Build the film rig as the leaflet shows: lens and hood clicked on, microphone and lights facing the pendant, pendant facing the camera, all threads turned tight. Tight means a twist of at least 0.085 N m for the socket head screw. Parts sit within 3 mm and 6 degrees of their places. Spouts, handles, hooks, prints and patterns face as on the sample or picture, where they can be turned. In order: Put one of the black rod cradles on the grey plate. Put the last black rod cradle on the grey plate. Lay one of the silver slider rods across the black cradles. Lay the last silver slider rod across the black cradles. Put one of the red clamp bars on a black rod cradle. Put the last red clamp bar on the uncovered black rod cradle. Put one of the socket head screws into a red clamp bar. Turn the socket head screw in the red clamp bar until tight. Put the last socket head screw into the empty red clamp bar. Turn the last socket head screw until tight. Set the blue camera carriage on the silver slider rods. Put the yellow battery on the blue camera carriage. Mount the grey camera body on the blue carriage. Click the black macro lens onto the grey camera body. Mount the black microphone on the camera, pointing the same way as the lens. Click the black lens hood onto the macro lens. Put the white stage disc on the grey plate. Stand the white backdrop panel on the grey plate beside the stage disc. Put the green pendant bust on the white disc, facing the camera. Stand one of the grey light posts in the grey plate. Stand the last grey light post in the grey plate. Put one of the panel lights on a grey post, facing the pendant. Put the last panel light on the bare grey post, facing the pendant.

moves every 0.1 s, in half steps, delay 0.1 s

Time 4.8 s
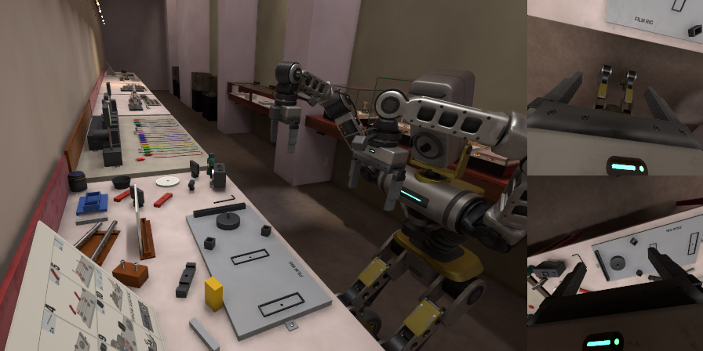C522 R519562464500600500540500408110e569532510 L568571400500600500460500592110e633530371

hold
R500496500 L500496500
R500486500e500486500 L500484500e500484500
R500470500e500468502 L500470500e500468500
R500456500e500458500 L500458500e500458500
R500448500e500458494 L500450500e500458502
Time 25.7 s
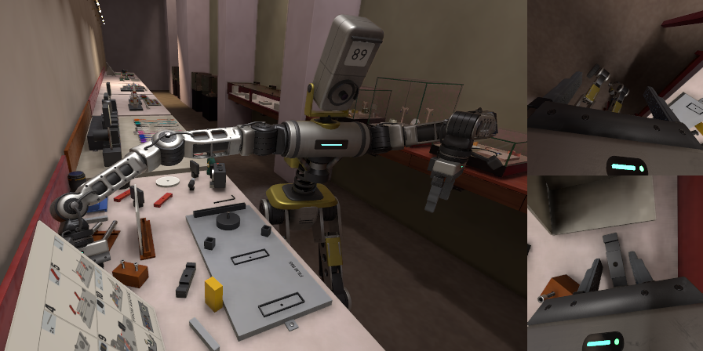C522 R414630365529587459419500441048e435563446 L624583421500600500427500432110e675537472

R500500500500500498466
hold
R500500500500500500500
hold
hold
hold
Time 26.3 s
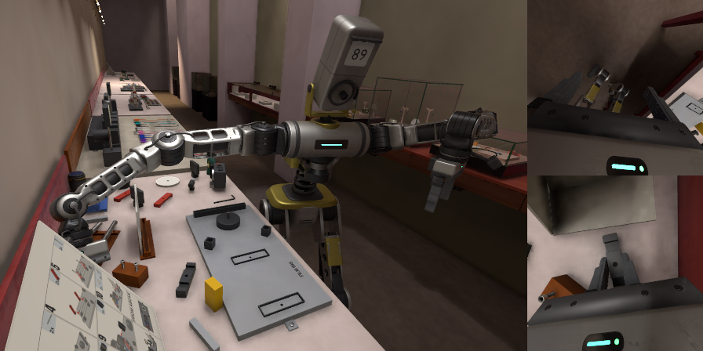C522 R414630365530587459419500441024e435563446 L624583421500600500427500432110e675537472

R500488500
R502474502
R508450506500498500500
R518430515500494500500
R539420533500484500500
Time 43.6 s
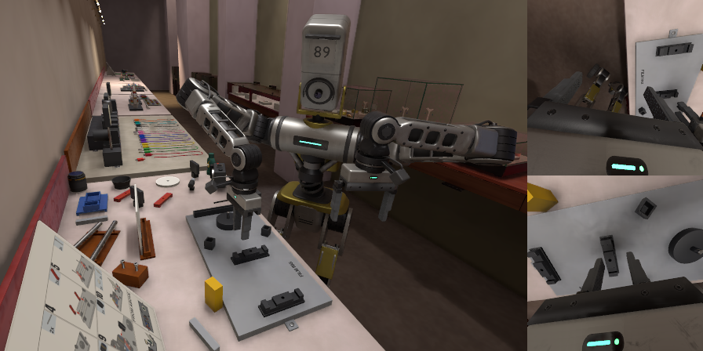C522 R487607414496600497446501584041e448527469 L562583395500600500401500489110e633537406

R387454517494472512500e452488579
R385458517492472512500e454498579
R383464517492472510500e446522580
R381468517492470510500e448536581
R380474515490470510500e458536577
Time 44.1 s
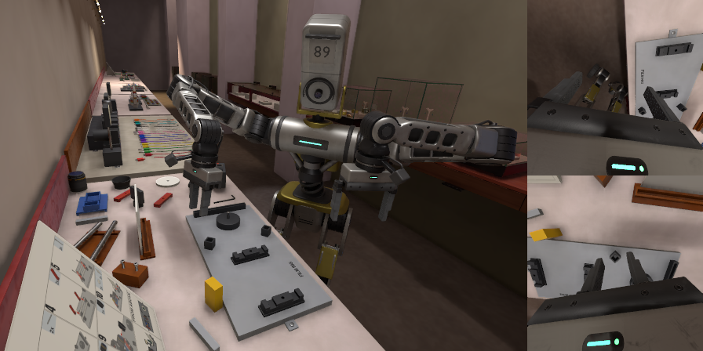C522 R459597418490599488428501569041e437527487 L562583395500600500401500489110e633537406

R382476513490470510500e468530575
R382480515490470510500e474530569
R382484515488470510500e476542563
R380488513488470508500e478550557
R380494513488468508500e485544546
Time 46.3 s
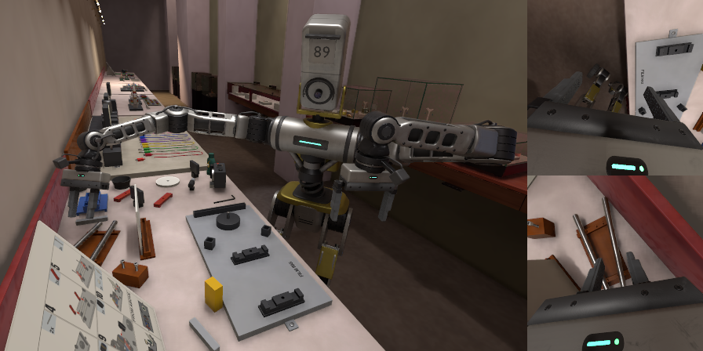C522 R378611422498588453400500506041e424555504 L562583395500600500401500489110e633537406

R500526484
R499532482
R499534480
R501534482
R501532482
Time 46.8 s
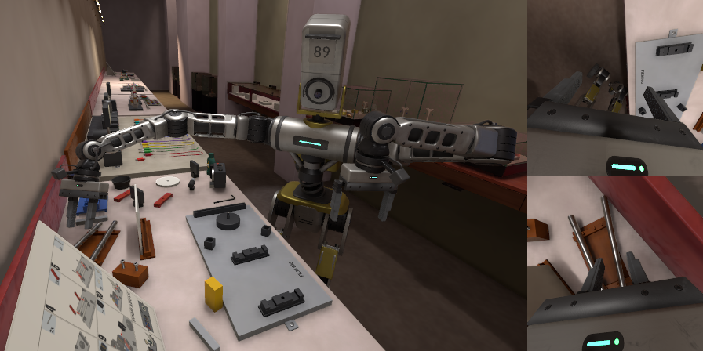C522 R378619418498588453400500505041e425559498 L562583395500600500401500489110e633537406

R499532482
R499534482
R498534484
R498528486
R500520488
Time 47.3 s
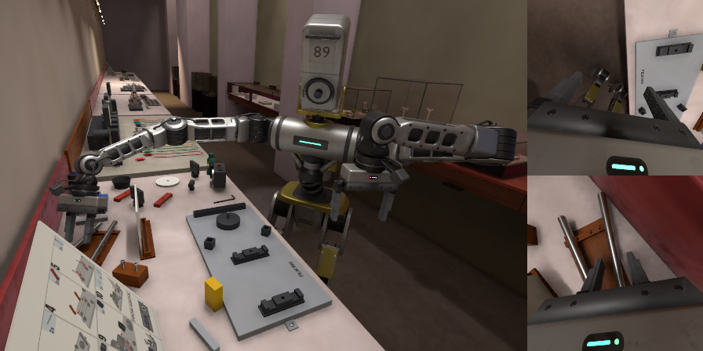C522 R378628413498588453400500505041e427564490 L562583395500600500401500489110e633537406

R500512494
hold
hold
R500498502500500500460
hold
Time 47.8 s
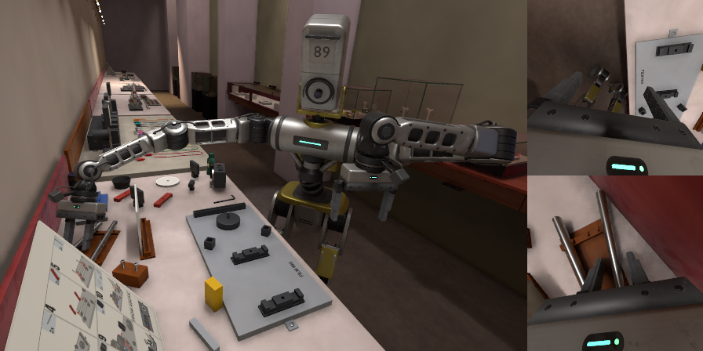C522 R378630412498588453400500505038e428565489 L562583395500600500401500489110e633537406

R500500500
hold
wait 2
R500490500
R500478500
R500462500
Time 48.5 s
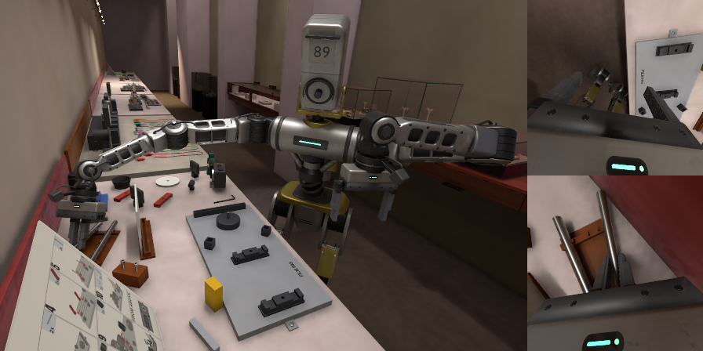C522 R378629412498588453400500505014e427564490 L562583395500600500401500489110e633537406

R502450500
R506440500
R514434498500498500500
R526430495500496500500e497456520
R538426491500494500500
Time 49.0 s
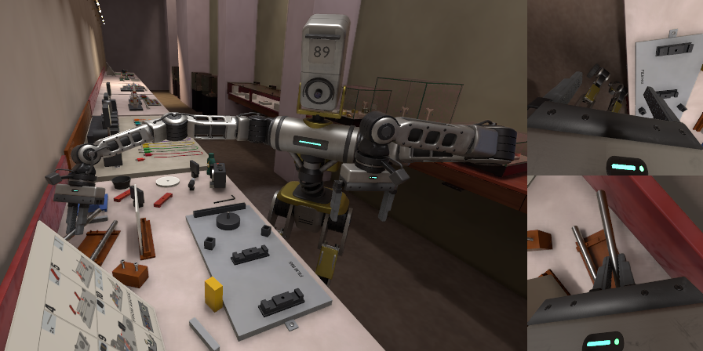C522 R380614412498588453400500505014e426555494 L562583395500600500401500489110e633537406

R558424488500492500500
R578428484500490500500
R595438481498490500500
R605448479498488500500
R611462479500486498500
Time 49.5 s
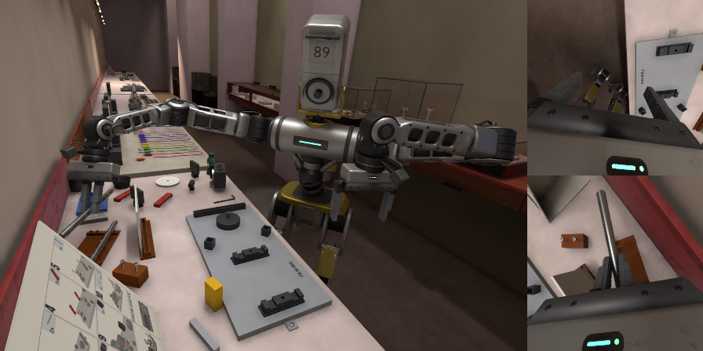C522 R400596408501588452400500497014e426546501 L562583395500600500401500489110e633537406

R617474477500486498500
R619484475498486500500e506478494
R619488475498486500500e508476486
R619496477500486498500e509482480
R617502477500486498500e511484470
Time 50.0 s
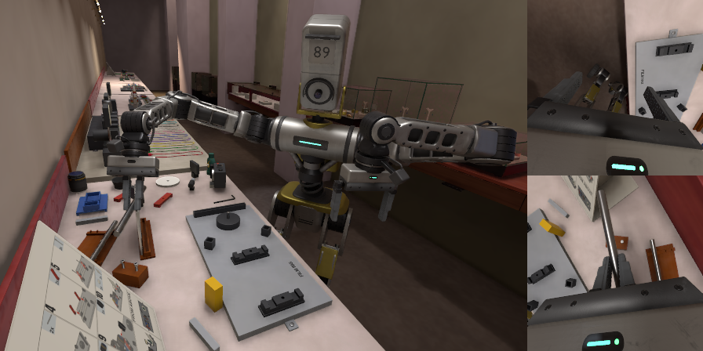C522 R431590401507588452401500484014e428540499 L562583395500600500401500489110e633537406

R617508477498486500500e513484464
R617512477498486500500e515486458
R617518477498486498500e519486451
R617524477500486498500e524486447
R615530479500486500500e530488439
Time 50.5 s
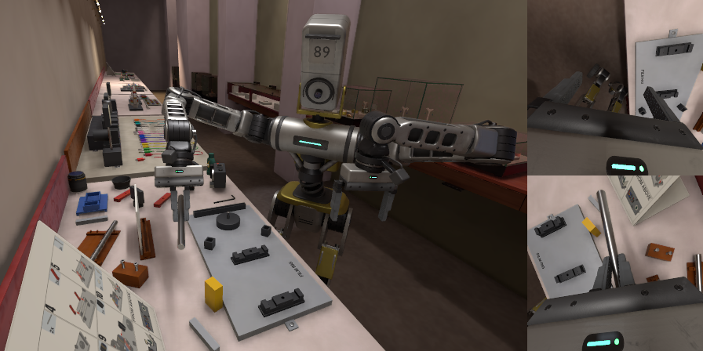C522 R460593396513587453404500473014e431537490 L562583395500600500401500489110e633537406

R613534479498486500500e534492437
R609540479498486500500
R605548479498488498500
R597556483500490498500
R582562486500490500500
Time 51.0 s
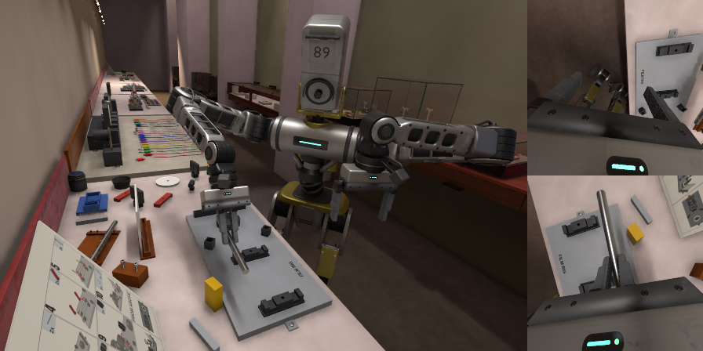C522 R493605389520587454408500460014e443537469 L562583395500600500401500489110e633537406

R554562490498492500500
R528556495
R510540498e511516482
R502526500e506508490
Re502504496
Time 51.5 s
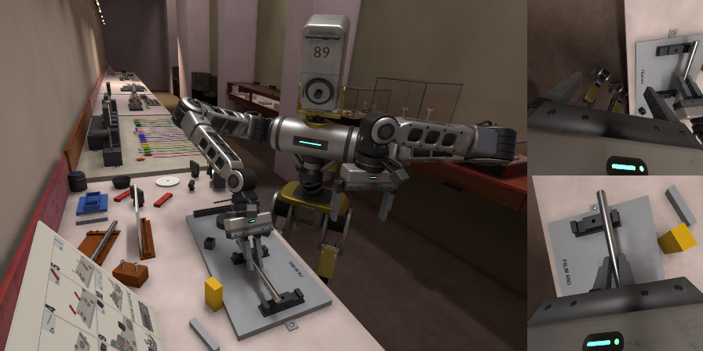C522 R503620387522586455410500456014e448542461 L562583395500600500401500489110e633537406

R500504500
hold
hold
hold
R498504502502500500500
R496510502504500502500
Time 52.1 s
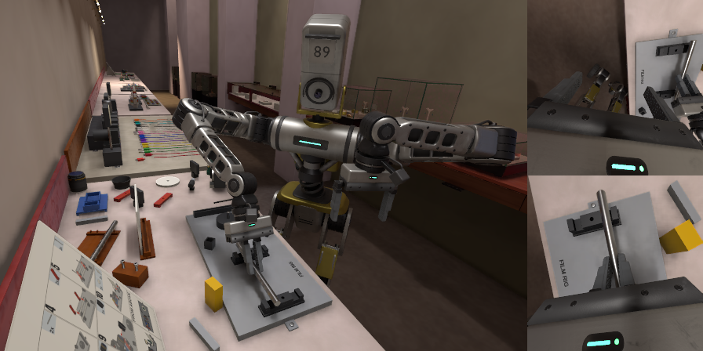C522 R503621388522587455410500456014e448542461 L562583395500600500401500489110e633537406

R498514502504500502500
R500514500
R500514500
R500512500
R500508502
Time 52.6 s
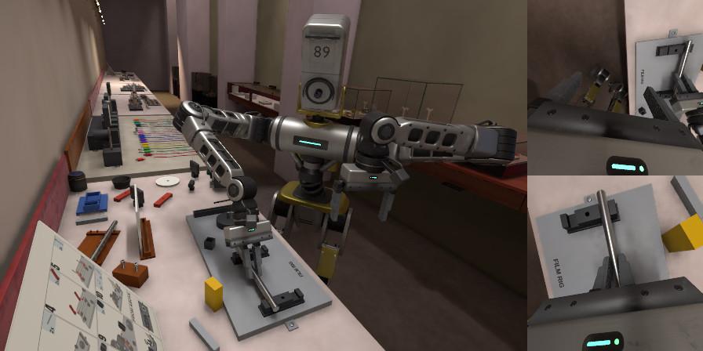C522 R503625388521588457410500456014e449544459 L562583395500600500401500489110e633537406

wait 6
R500502500
hold
hold
R500502500500500500517
R500500502
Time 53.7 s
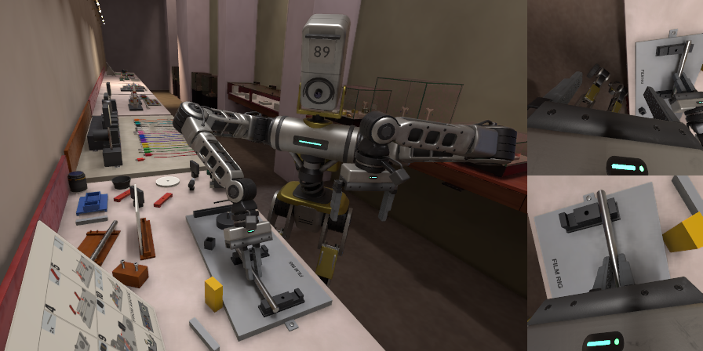C522 R503625388521587456410500456014e449544460 L562583395500600500401500489110e633537406

R498492506
R494478512
R489456518
R483442526e481462535
R461434531502502502500
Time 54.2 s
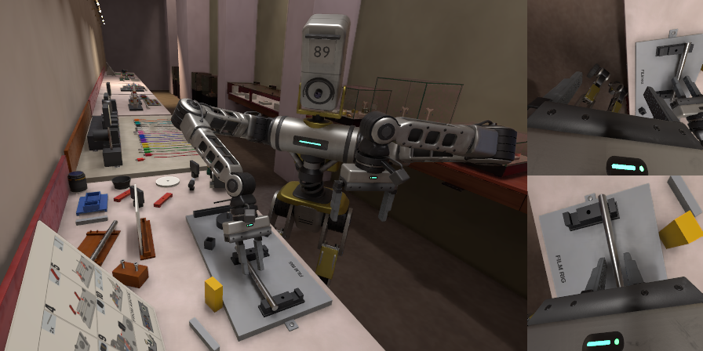C522 R501619391521587456410500456031e445539465 L562583395500600500401500489110e633537406

R437432534504504502500
R415436536506506502500
R399442537506508502500
R391450537506508502500
R387456537508508502503e468500577
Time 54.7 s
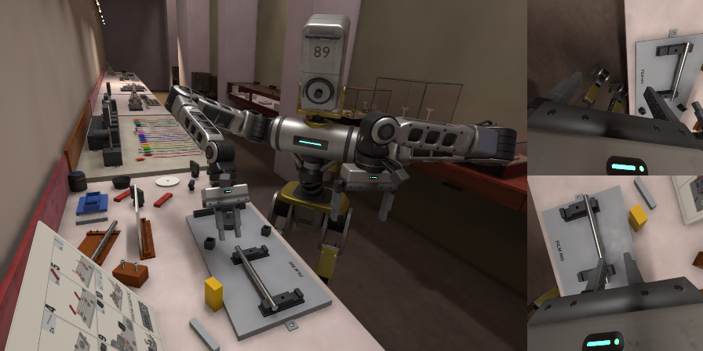C522 R480602401517589458408500461031e434535486 L562583395500600500401500489110e633537406

R385462535508510502500
R381466533508510504500
R379472533508510504500
R379476533508510504500
R379482533508510502500e491510534
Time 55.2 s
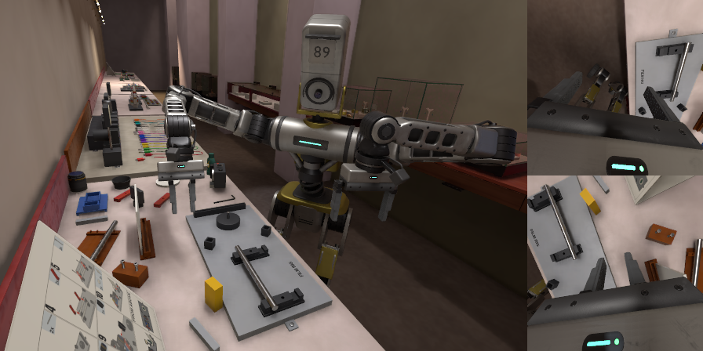C522 R449592410512592463405500469034e428538502 L562583395500600500401500489110e633537406

R379486531508512502504e495504524
R377494531510512504500
R377500531510510504500
R377512529508510502500
R381526527508510502500
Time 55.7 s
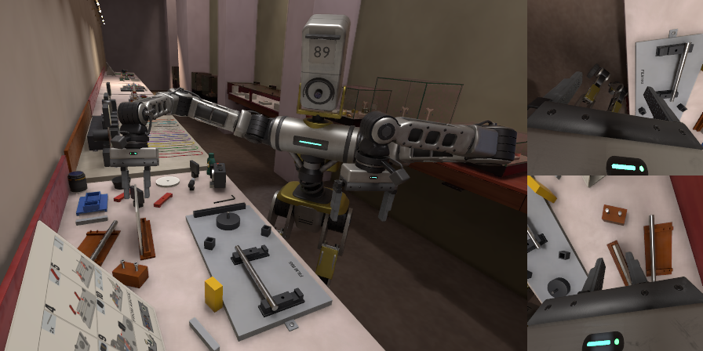C522 R416590418507595470402500478038e427541505 L562583395500600500401500489110e633537406

R393548521508510502500
R412566513506508502500
R444572504504506502500
R474566497e501518480
R492548494
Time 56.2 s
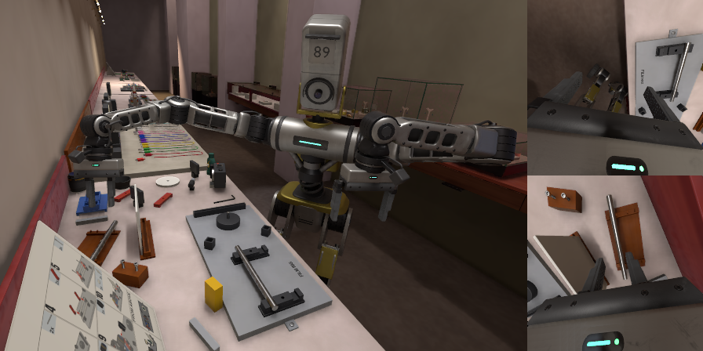C522 R393605423505597475401501485038e426547499 L562583395500600500401500489110e633537406

R498530492
R500516494
hold
hold
hold
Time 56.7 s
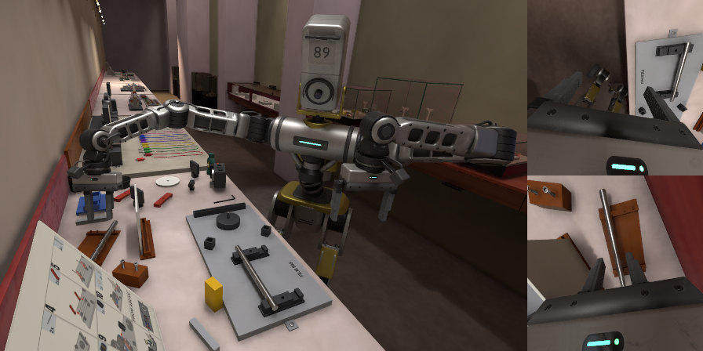C522 R393611421504597474401500485038e426549497 L562583395500600500401500489110e633537406

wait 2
R500510498
R502524494
R502534490
R502538488
R502540488
